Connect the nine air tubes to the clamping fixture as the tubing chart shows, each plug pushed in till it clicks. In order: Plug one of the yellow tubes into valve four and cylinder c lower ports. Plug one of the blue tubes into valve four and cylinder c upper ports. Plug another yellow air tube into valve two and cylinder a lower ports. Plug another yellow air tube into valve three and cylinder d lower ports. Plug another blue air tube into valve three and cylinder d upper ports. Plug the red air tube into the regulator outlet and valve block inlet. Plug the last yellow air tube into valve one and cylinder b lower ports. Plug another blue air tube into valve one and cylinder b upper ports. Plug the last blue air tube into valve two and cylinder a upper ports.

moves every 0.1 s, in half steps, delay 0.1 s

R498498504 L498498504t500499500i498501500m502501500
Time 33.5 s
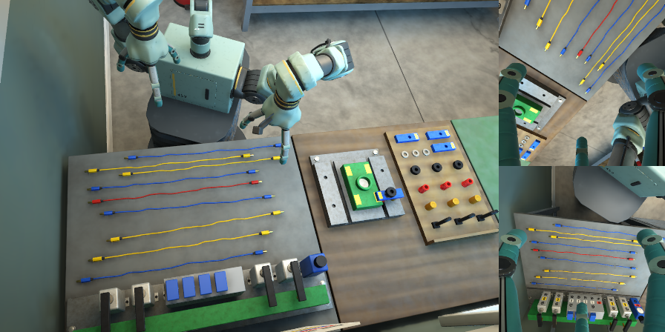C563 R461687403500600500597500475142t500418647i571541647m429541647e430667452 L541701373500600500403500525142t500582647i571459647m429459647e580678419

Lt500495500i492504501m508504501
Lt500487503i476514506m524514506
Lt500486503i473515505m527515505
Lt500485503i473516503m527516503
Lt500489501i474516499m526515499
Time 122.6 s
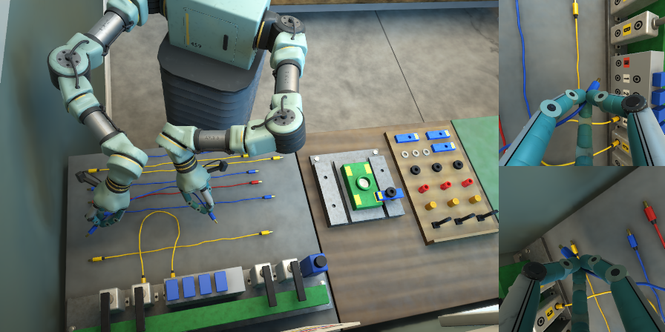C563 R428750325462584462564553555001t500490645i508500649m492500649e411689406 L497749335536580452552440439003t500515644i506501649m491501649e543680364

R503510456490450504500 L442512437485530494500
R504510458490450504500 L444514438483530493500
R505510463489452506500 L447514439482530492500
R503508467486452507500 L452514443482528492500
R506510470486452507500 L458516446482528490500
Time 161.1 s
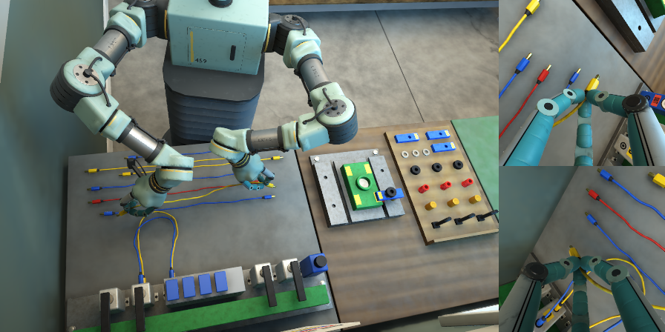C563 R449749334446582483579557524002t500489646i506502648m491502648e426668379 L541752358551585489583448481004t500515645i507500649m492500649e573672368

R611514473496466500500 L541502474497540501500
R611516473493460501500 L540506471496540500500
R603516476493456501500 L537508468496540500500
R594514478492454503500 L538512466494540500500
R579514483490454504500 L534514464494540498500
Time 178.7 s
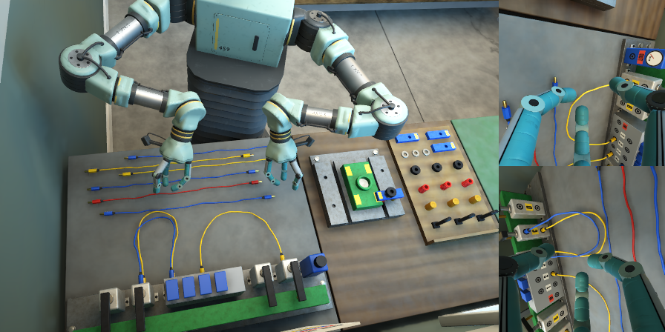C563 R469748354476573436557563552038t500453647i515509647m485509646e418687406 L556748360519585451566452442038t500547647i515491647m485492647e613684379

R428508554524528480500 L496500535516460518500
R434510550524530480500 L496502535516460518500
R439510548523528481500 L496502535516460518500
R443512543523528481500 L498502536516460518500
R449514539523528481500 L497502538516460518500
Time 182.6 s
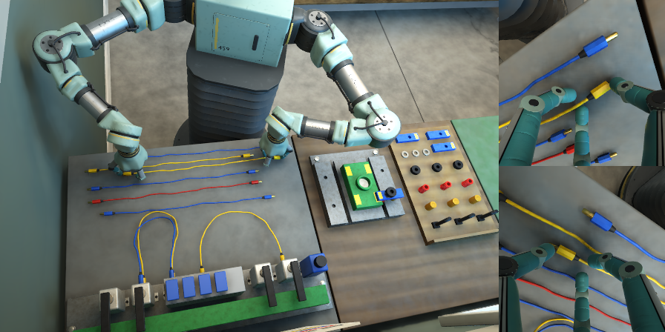C563 R441775375497600499599503516038t500453647i515509647m485509646e397697425 L553777393504600500599496514038t500547647i515491647m485492647e618701381

Lt500499500
Lt500501501
Lt500503502
L501500503t500504502
Lt500505501
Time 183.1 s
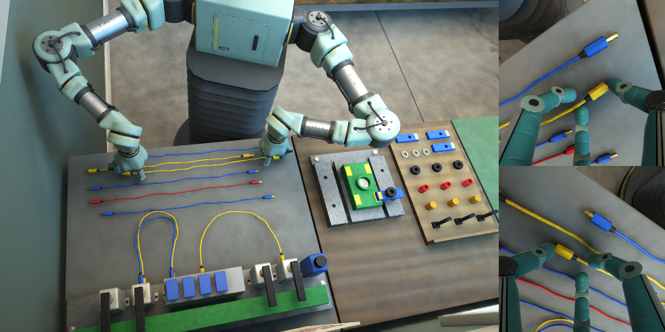C563 R441775375497600499599503516038t500453647i515509647m485509646e397697425 L553777393503600500599497514037t500546647i515491647m485492647e618701381

hold
Lt500502499
Lt500499498
Lt500497498
Lt500496499i494504500m506504500
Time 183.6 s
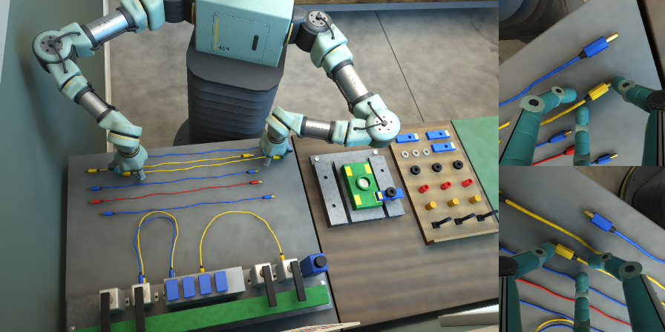C563 R441775375497600499599503516038t500453647i515509647m485509646e397697425 L553777393504600500599496514039t500549647i515491647m485492647e618701381

Lt500495500
Lt500495501
hold
Lt500499502m501500500
Lt500503502
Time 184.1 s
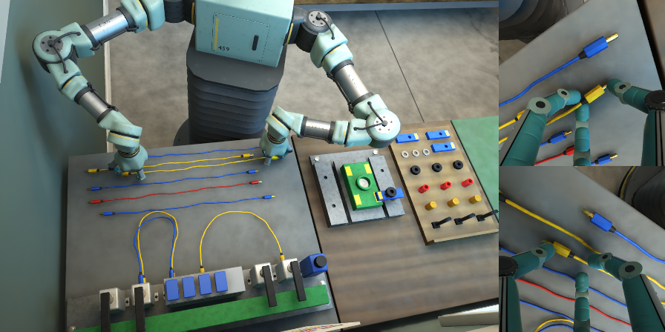C563 R441775375497600499599503516038t500453647i515509647m485509646e397697425 L553777393503600500599497514026t500543646i509495647m491495647e618701382

Lt500506501
Lt500509500
Lt500509498
Lt500503498
Lt500497499
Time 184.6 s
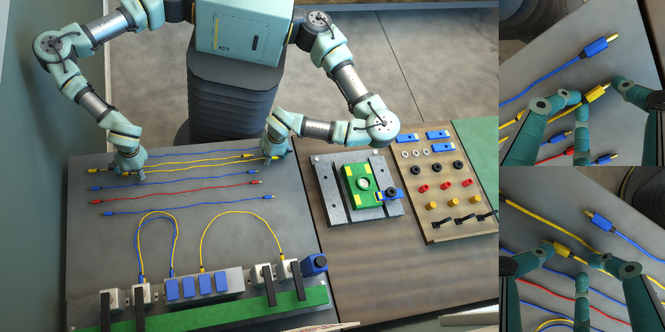C563 R441775375497600499599503516038t500453647i515509647m485509646e397697425 L553777393503600500599497514032t500551647i509495647m491495647e618701381

Lt500495500
Lt500496501
hold
Lt500499500
Lt500499500
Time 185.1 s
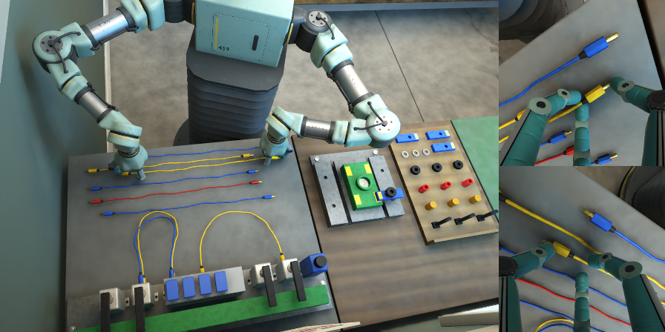C563 R441775375497600499599503516038t500453647i515509647m485509646e397697425 L553777393503600500599497514030t500548647i509495647m491495647e618701382

Lt500498500
R497498503 L499496502502498490500t500497499
R490498502 L497496501504498476500t500496499
R488500502502498501500 L493496501505500461500t500498499
R490506502 L489496500507500453500t500501501e377464453
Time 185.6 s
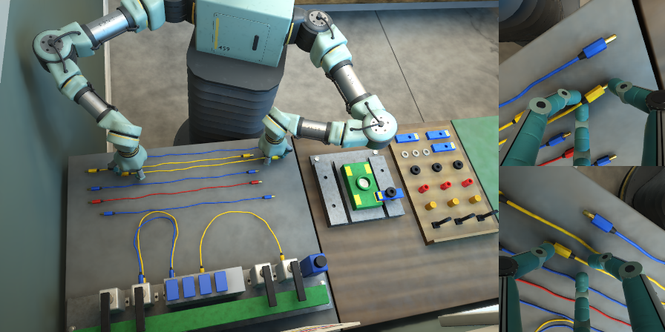C563 R440775375497600499599503516038t500453647i515509647m485509646e396697426 L553777393511599502598489515027t500545646i509495647m491495647e615700380

R495510502 L491494501504500460500t500502501e395474465
L496496500502500475500
R501504503 L501496503t500501500
hold
hold
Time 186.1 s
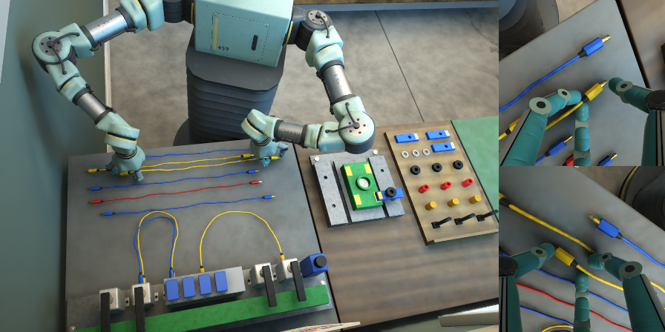C563 R439777375496600500599504517038t500453647i515509647m485509646e396698426 L552776393532595504594468514028t500546647i509495647m491495647e597695373

Rt500501499
hold
hold
Rt500501500
Rt500499501i495497500m505497500
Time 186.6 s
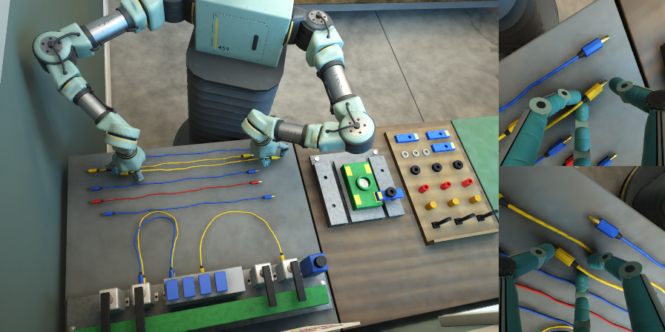C563 R439777375496600500599504517038t500453646i515509647m485509646e396698426 L552777393532595504594468514029t500547647i509495647m491495647e597695373

Rt500500501i494496500m506496500
Rt500501502
hold
Rm502499500
Rt500501500
Rt500501498
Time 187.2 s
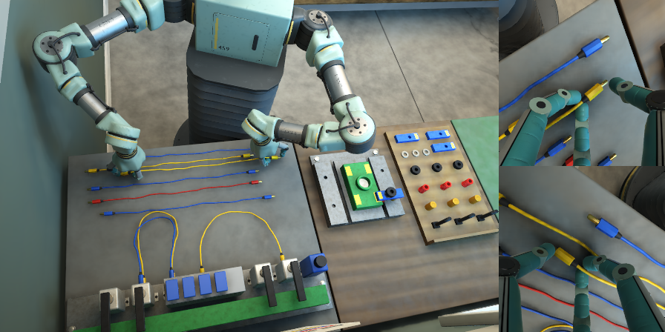C563 R439777375496600500599504517029t500453648i509505647m491505647e396698426 L553777393532595504594468514029t500547647i509495647m491495647e597695373

Rt500501497
Rt500500496
hold
Rt500499500
Rt500499502
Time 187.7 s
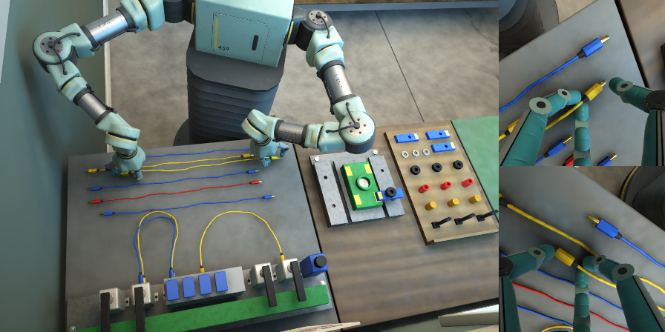C563 R439777375496600500599504517028t500454644i509505647m491505647e396698426 L553777393532595504594468514029t500547647i509495647m491495647e597695373

hold
Rt500500502
Rt500501502
Rt500502502
R502498501498500506500
R506496502496500520500t500502501
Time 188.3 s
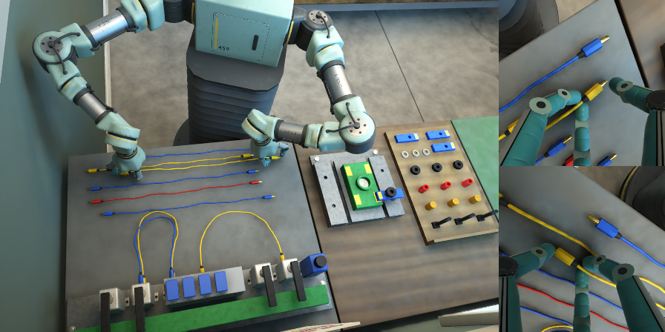C563 R439777375496600500599504517028t500453647i509505647m491505647e396698426 L553777393532595504594468514029t500547647i509495647m491495647e597695373

R507496503494500534500t500501500
R510496502492500544500t500500498
R510496502493500543500t500499498
R508494501494500530500t500498499
hold
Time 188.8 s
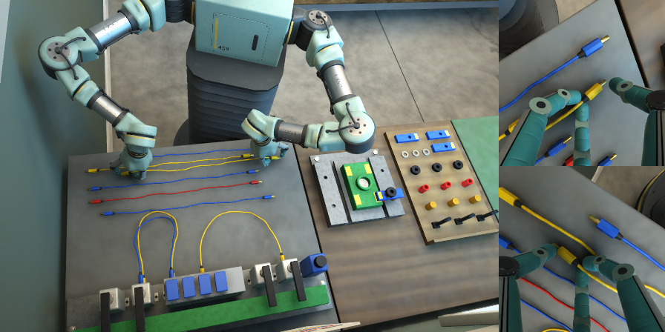C563 R440777375475597496595526516028t500455646i509505647m491505647e403695418 L553777393532595504594468514029t500547647i509495647m491495647e597695373

hold
hold
hold
hold
R506498502498500516500t500502500i497499500m502499500 L497498501502500484500t500498500i497501500m503502500
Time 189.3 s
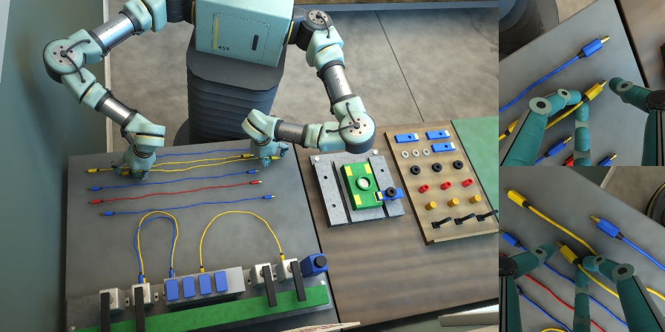C563 R440776375468595495593532516029t500453646i509505647m491505647e405694416 L553777393532595504594468514029t500547647i509495647m491495647e597695373

R509498504495500533500t500505500i495497500m505497500 L494498500505500467500t500495500i495502500m505503500
R514496504492500544500 L489496500508500456500i495503500
R514494504492500546500t500505500i494497499m506497499 L487494499507500453500t500495500i494503499
R514492504491500548500t500505500i492497498m507497498 L488492502507500453500t500495500i498500498m502501498
R513490505492500546500t500505500m508497498 L491492501506500455500t500495500
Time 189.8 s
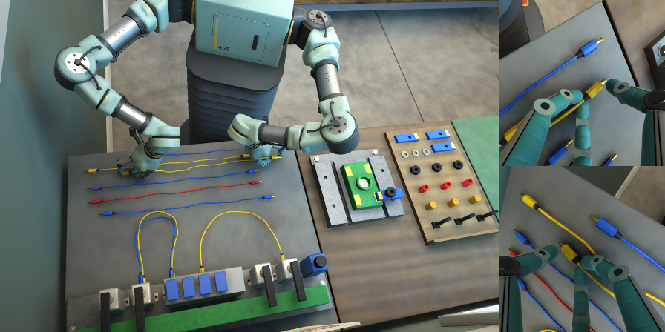C563 R441776375450586492585551514023t500458647i508503648m492503648e415691407 L552776393550586508585449512023t500542647i508497649m492497649e581691371

R509490504494500534500t500505500i495499498m504499498 L493490501505500467500t500495500i498499498m503500498
R506490502497500518500t500505500 Lt500495500
R502492501t500505500 L499494502t500494500
Rt500505500m505500498 Lt500494500
Rt500505500 Lt500494500
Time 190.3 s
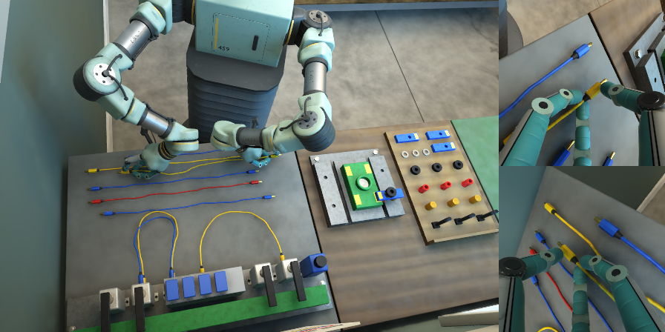C563 R442774375433573489572568512018t500466647i507502649m492502649e429688399 L551775393567573510572432510018t500534647i508497647m492496647e565689372

Rt500505500 Lt500494500
Rt500505500 Lt500494500
Rt500505500 Lt500494500
Rt500505500 Lt500494500
Rt500505500 Lt500494500
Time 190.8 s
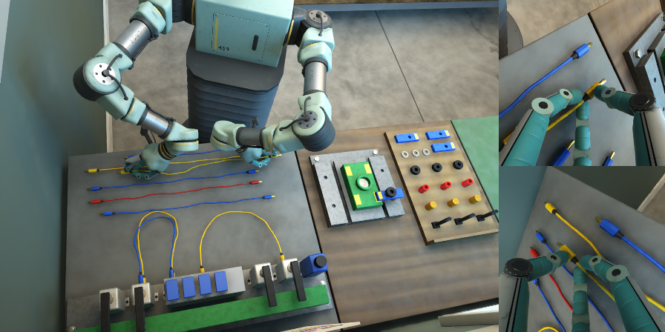C563 R442774375433573489572568512013t500473647i507502649m492502649e429688399 L551775393567573510572432510012t500525647i508497647m492496648e565689372

Rt500505500 Lt500494500
Rt500505500 L501496503t500494499
R501490503t500505500 L501490503t500496498i494502497m506503497
R503482503t500505500 L499482502t500492496i487506493m513507493
R506468502501500492500t500505500 L497470501497500507500t500489494i482509488m519510488
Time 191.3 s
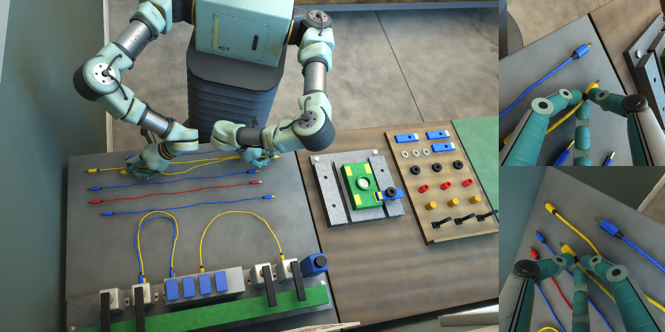C563 R442774375433573489572568512008t500481647i507502649m492502649e429688399 L551774393567573510572432510007t500517647i508496647m492496648e565689372

R506458502502500486500t500505500 L497458501496500516500t500489495i480509488m520510488
R506448502502500479500t500505500 L497450501495500522500e556464500
R505446504503500477500t500502499i492498497m507498497 L497448501497500523500t500495498i483506490m517506490
R506460502502500484500t500505497i486494493m513495493 L499460502t500497499i485504492m515505492
Rt500505497 L499476502499500508500
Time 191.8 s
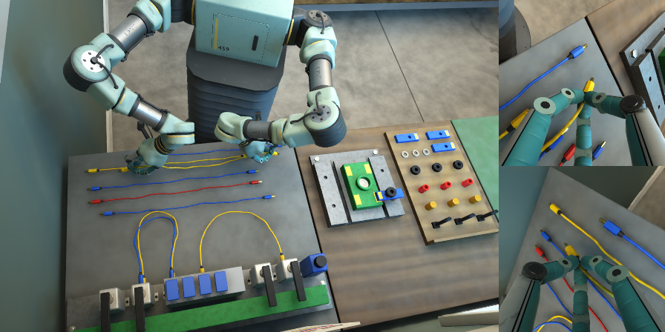C563 R443766375440579490578561513004t500487647i507503649m492502649e423682403 L550767392560580508579440512002t500512644i508500647m493499647e572682372

hold
hold
Rm515495493
R501496503t500505498i485494492m516495492
Rt500506497i484493490m517494491
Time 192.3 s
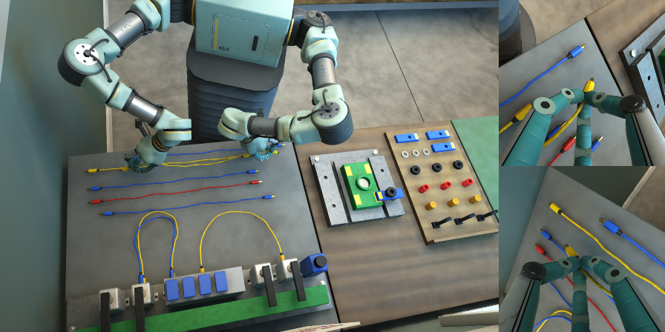C563 R443764375443582491581557514002t500488645i506501649m492501648e421680405 L549764392557582508581443512002t500512644i508499647m493499647e574680372

Rt500507497i483493490m518493490
Ri481492489m519493489
Rt500508496i480492488m520492488
R501494503500498500500t500509496i479491487m521492487 L500496500500502500500
R500488500501490498500t500509495i478490485m522491486 L498488499500510500500
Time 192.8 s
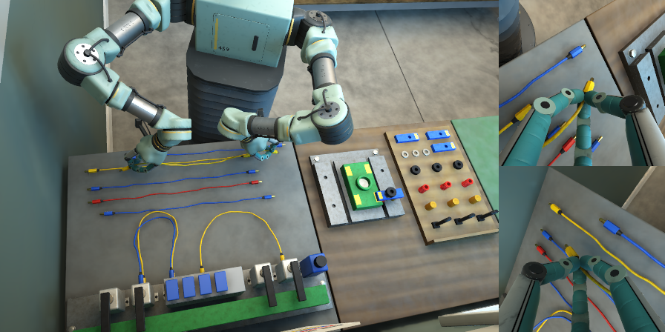C563 R443764375443582491581558514001t500489645i507501649m493501649e421680405 L549764392557582508581443512002t500512644i508499647m493499647e574680372

R499480497502480496500t500510495i477490485m523490485 L493478495499522502500
R498474490502470496500 L486470488499534502500
R496470483502462496500 L473468476497542503500
R494472472501458498500e459518526 L459472459497544503500
R494476463501454498500 L447476445495546502500
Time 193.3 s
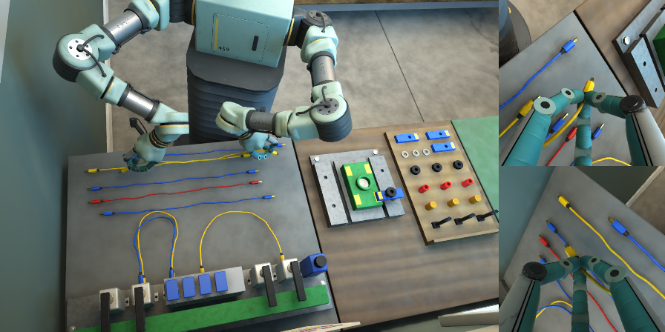C563 R443761374447583483579556526001t500489645i507501649m493501649e417679408 L547760390556583499583444499002t500512644i508499647m493499647e572677373

R491482453500454500500 L435484432494546500500e461510501
R490486446497454501500 L428488422492546499500e454520500
R489490439495456502500 L422494416490544498500e455534499
R488492434494456504500 L420498410487542499500i484505491m515506491
R488496430493456506500 L419502408486542498500t500495498i482506490m517507490
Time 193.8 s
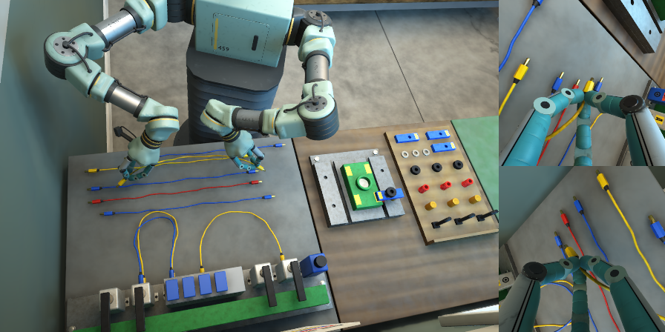C563 R441757363455583467567556550001t500489645i507501649m493501649e409685413 L534757375552582477578443475002t500512644i508499647m493499647e564678373

R487498427491456507500 L418506405486540498500t500493497i481507488m519508488
R488502426490456509500 L420508406484538498500i480508487m520508487
R487504423488456508500 L421510404484536498500e465580501
R487506421488456508500e491530507 L423512405482536497500e471588503
R487508421487456510500 L423516403480536496500
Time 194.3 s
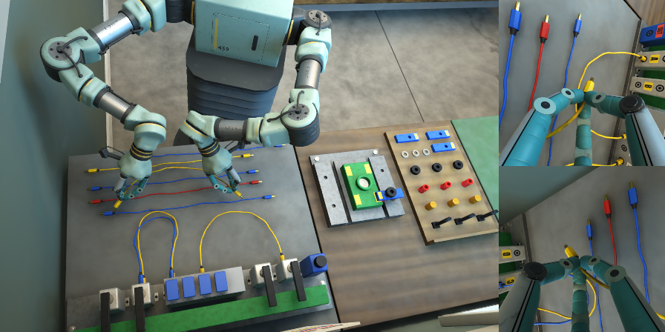C563 R438758347465579450546561564001t500489645i507501649m493501649e404693417 L516759354545578455568438460002t500512644i508500647m493499647e555688373

R487510421486456512500e495540507 L425518404479538498500e479566509
R487510421485458511500 L428520403477538497500e470590514
R488512424485458511500 L430520404476538496500
R490512424483458510500 L433524405474538496500
R492516425482460512500 L439524407472540495500
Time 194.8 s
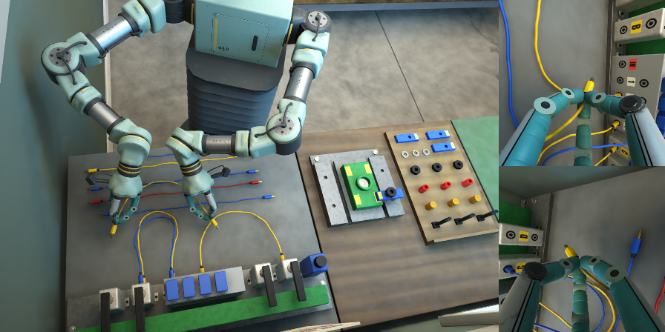C563 R435760329477571434521570568001t500489645i506501649m493501649e403700418 L499763333533569435554430453002t500512644i508500647m493499647e549705375

R492518425482460512500 L446524412469540496500
R494518426480460511500 L453524420469540496500
R496522427479460513500 L464522426468538498500
R500528422479462513500 L472522436468538498500
R505534420480466511500 L483520447468536498500
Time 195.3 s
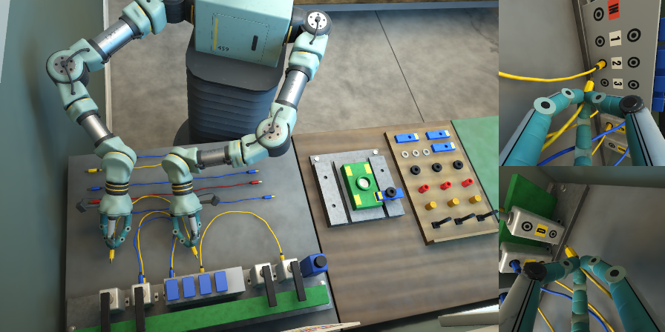C563 R434764313493561421496579561001t500489645i506501649m493501649e404706417 L488768314516553417539419456002t500512644i508500647m493499647e544714378

R507530427486476507500 L493516460473530497500
R510524446491486505500 L500512474481522499500i480507488m519508488
R509510469495494502500 Lt500497498i484505491m515506491
Rt500508496i481491488m520492488 L503500499496506500500
Rt500504498i486494492m515495492
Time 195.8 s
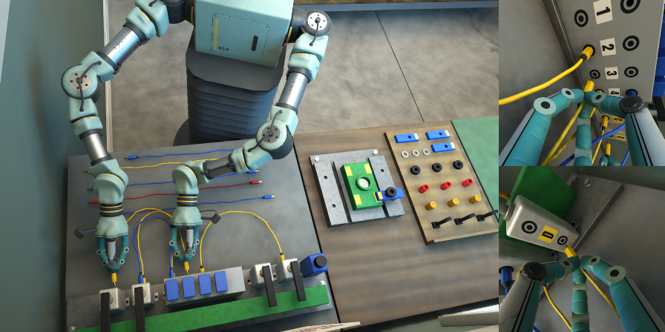C563 R435770298503553415481583552001t500489645i506501649m493501649e413712411 L485771305499538407529412464002t500512644i508500647m493499647e546718379

Rt500503499i486495493m514496493 Lt500496499i484505492
hold
hold
hold
Ri486494492
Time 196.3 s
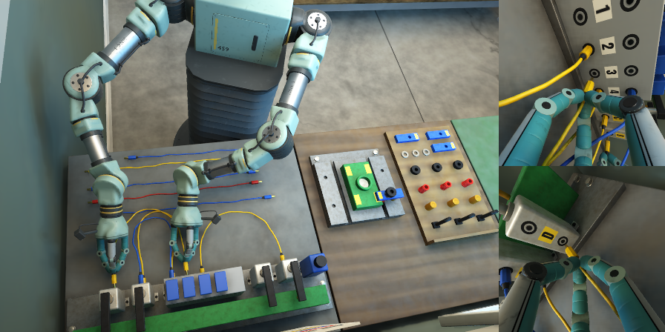C563 R435770298503553415482584551001t500489645i507501649m492501649e413712411 L485771305498537407529411464002t500512644i508500647m492499648e546718379

R505498504t500504498m515495492 L506496502
Ri485494492
hold
hold
R502492501492504499500i485494491 L510492498498502499500
R500490500486506498500m516495491 L516490494496504498500
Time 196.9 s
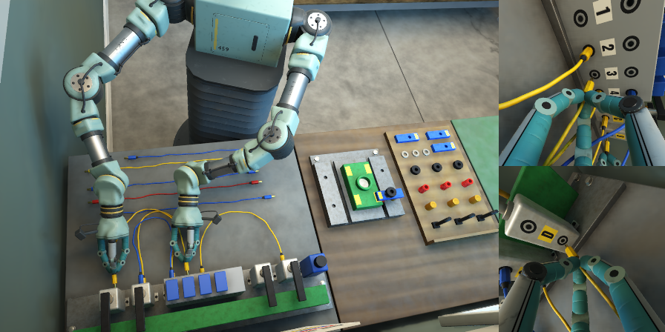C563 R435771298503553415482584551001t500489645i507501649m492501649e413712411 L485771305498537407529411464002t500512644i508500647m492499648e547718378

R499492497486506498500t500505498m516494491 L513492490
R502496494i484493491 L506496490
R505500493 L499498491499502502500
R508502492 L497500492
R509504495 L497502492
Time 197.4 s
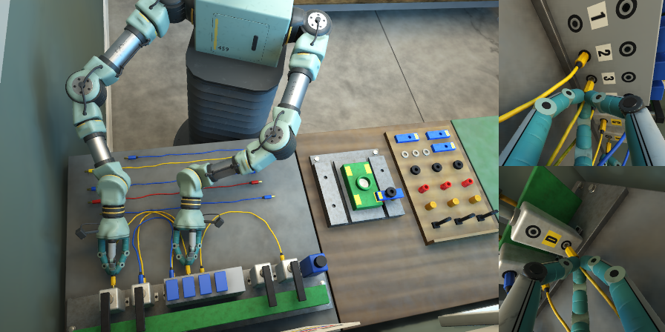C563 R435770296501547412484587546001t500489645i506501649m492501649e413718412 L486770303497536407528411465002t500512644i508500647m492499648e548717378

R509502495 L499500493
R507500494 L502500490t500495498i483506490m518507490
L505498493t500496498i484505491m517506491
R502494494 L509496495t500495498i483506490m518507490
R504490495i483493490m517494490 L511494494t500494497i482507489m519508488
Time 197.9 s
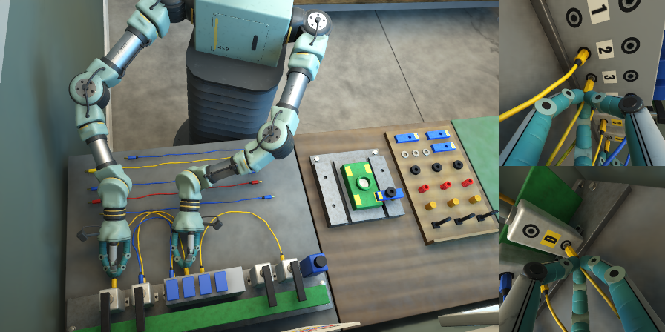C563 R436771295501547412484587546001t500489645i506501649m492501649e415719411 L485771301496536407528411465002t500511644i508499648m492499648e547718378

Rt500507497i482492489m519493489 L511494494t500493497i480508488m521509487
Rt500508496i480491487m520492488 Lt500492496i479508487m521509486
Rt500509495i479490486m522491486
Rt500510494i477489484m524490484
R503496497m524490485
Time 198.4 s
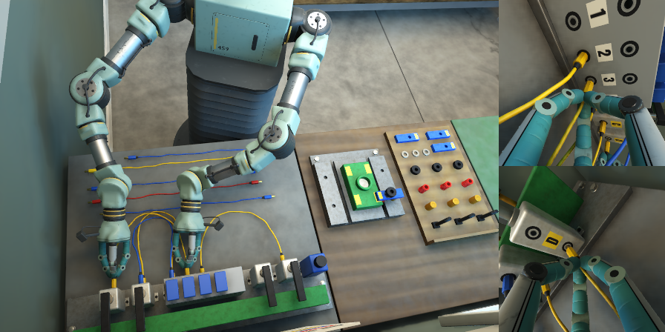C563 R436770295501547412484587546000t500490645i506501649m492501649e416718410 L486771301496536407528411465001t500511644i507499648m492499648e547718378

Rt500510495
hold
hold
R507496494t500512494i475488483m525489483 L505496493t500491495i477509485m523510484
R507498488i475488482m526489483 L505496489m524510484
R510496482 L507496483i477510484
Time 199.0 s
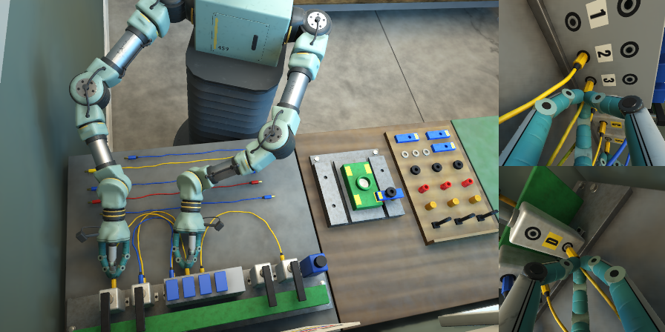C563 R435770294501547412484587546000t500490645i506501649m492501649e416718410 L486771301496536407528411465001t500511644i507499648m492499648e547718378

R510496480t500511494i476488483m524489484 L513496479
R511492479t500508496i479490487m521491487 L517494475
R514490476498500499500t500504498i485493491m516494491 L521492470m524511484
R517490470t500502499i487494493m514495493 L523492466t500491496
R518492468 L524492462
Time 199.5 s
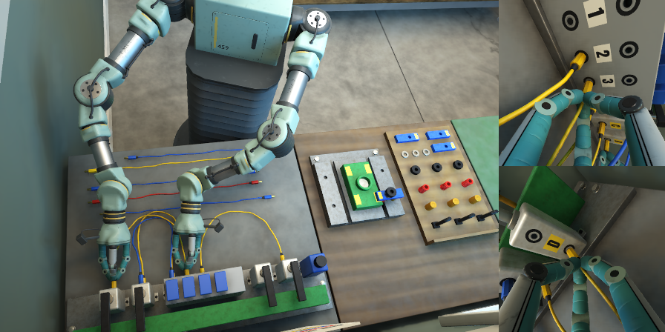C563 R436770293501547412484587546000t500490645i506502649m492502649e419718408 L486770299495536407528411464001t500510643i507499647m493498648e547718378

L521492470
R516492478i486492492
Rt500502499i484491491m515492492
Rt500503499i483490490m516491491
Rt500504498i482489489m517490490
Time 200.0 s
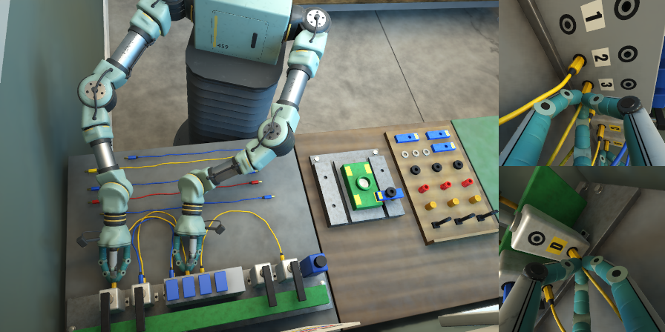C563 R436770291500547412484587546001t500492644i507504649m493504649e422717406 L486770298495536407528411464000t500508643i508497648m493497648e547717378

Rt500504498i480489488m518490489
R512496488t500505497i479488487m519489488 L516494478e491492501
R507498499t500505497m520488487 L511498489
R501500507t500506497i477487485m521488486 L505500498
R499500513t500504498i480489488m518490489 L502500505
R501500513t500502500i483492491m515492492 L501500507
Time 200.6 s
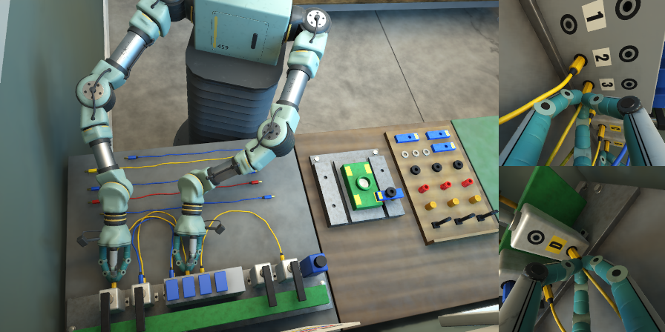C563 R436770292501547411484587546000t500492644i508503649m493503649e420718407 L486770298495536407528411464000t500508643i508498648m492497648e547717378

Rt500500501i486493492m513494493
R503498508500500500500 L503498503
Rt500501500i485494492
hold
Rm514494492
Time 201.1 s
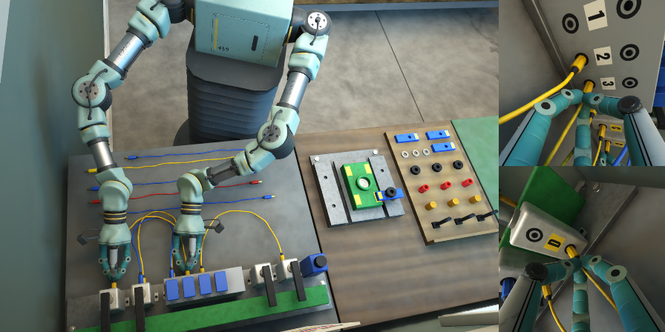C563 R436770293501546411484588545000t500491644i508502649m493502649e417718409 L486771299496535407528411465000t500509643i508498648m493498648e547717378

Rt500502499i483493491m515494491 Lt500506499i495502496m506502496
Rt500503499i482492490m516493491 Lt500505499i504498500m496498500
Rt500504498i481492489m517492490 L503496503t500506499i504497500m496497500
Rm517493490 Lt500506499i503496500
Lt500509501i503496500m496497500
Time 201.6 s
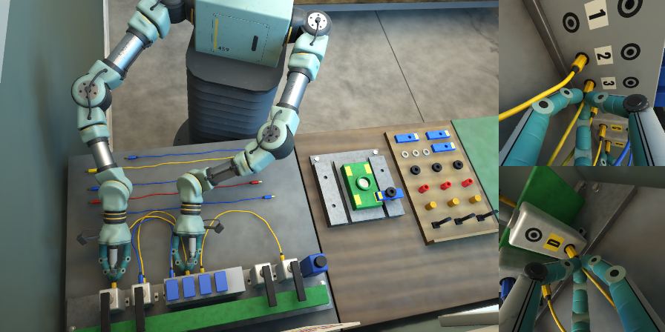C563 R436771293501546411484588546000t500491645i507501650m493501649e417718409 L486771299496536407528411465006t500514642i510498647m491497648e546717378

Rt500505498i481492488m518492489 Lt500512504i503496500m496497500
Rt500506497i479491487m519492488 Lt500515505i504497500m497496500
Rt500507497i478490486m520491487 Lt500515504i503497500m497497500
Rt500508496i477490485m521491486 Lt500512502m499498499
Rt500509496i476489484m522490485 Lt500511501
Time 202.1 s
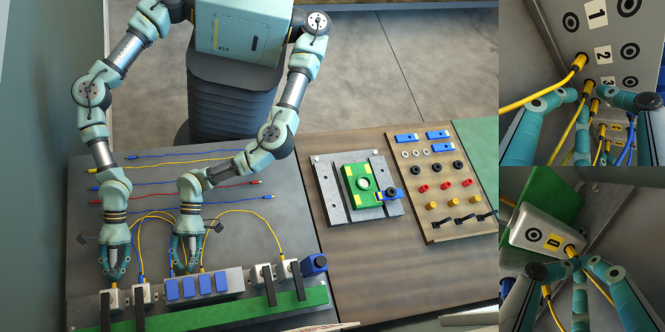C563 R436771293501546411484588546000t500491644i507501650m493501649e417718409 L486771299496536407528411465026t500531646i514493647m486493648e546717378

Rt500509495i475489483m523489484 Lt500511500
Rt500510495i474488482m524489483 Lt500509500
Rt500511494i473488481m525488482
hold
hold
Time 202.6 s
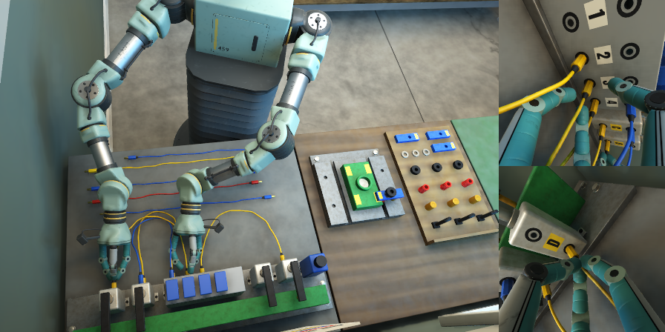C563 R436771293501546411484588546000t500491644i507501649m493501649e417718409 L486771299496536407528411465037t500547647i515491647m486492647e546717378

hold
hold
L502496505
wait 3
Rt500494501i491498495m507499496
Rt500493500i503505500m497505500
hold
Rt500491501i503505500
Rt500490502i504503500m496503500
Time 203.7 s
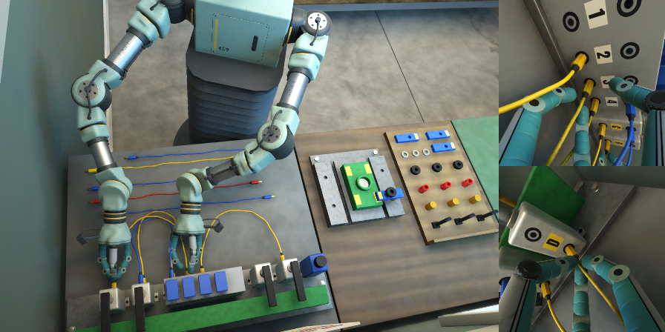C563 R436771293501546411484588546008t500485644i509505649m492505649e417718410 L486771299496536407528411465037t500547647i515491647m486492647e546717378

Rt500490502i504503500m496502500
Rt500490502i504502500m496502500
Rt500490501i504502500m496502500
Rt500490501i504502500m496503500
Rt500490500i504502500m496502500
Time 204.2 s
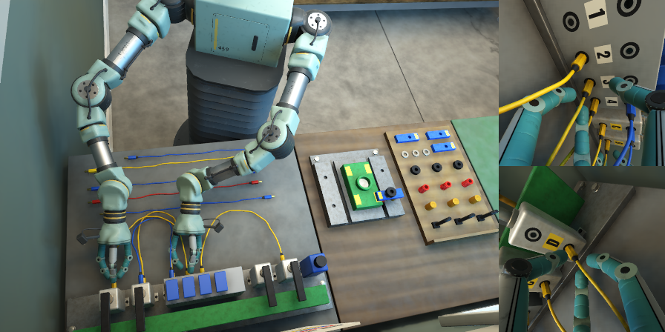C563 R436771293501546411484588546026t500469647i514508649m487508649e417718410 L486771299496536407528411465037t500547647i515491647m486492647e546717378

Rt500490500i502501499m498501499
Rt500490500
Rt500492499i499500498m501500498
hold
hold
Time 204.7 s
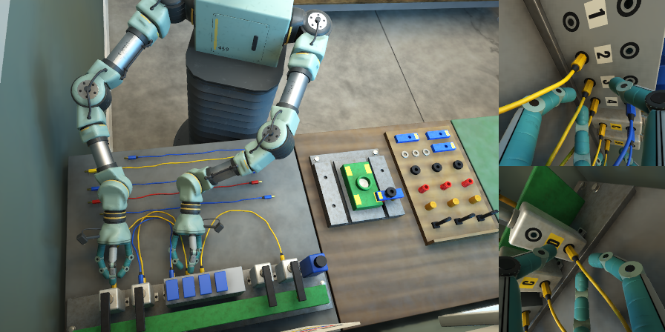C563 R436770293501546411484588546038t500455647i516509647m485509647e417718410 L486771299496536407528411465037t500547647i515491647m486492647e546717378

Rt500499500i499500499
hold
R501496503
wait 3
R501476518506504496500 L503476519508498497500
R500454532514508493500 L506456533516494492500
